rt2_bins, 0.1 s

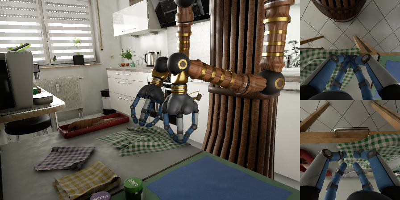R 514 -111 800, 49 1 -87, 62 70 36, 37, tips 0 -29 179, 29 0 179, 0 28 178, -28 0 179. L 484 101 779, 0 1 -100, -70 71 1, 4, tips 0 12 179, 12 0 179, 0 -12 179, -12 0 179. Base. Camera 1007 630 1100, -58 -79 -22, -80 60 -5

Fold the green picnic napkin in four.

0 130 128 125 128 128 128 208 128 128 128 128 128 128 128 128 128 128 128 128 128 128 128 128 128 128 253 128 128 128 128 128 128 128 126 129 128 128 128 128 128 128
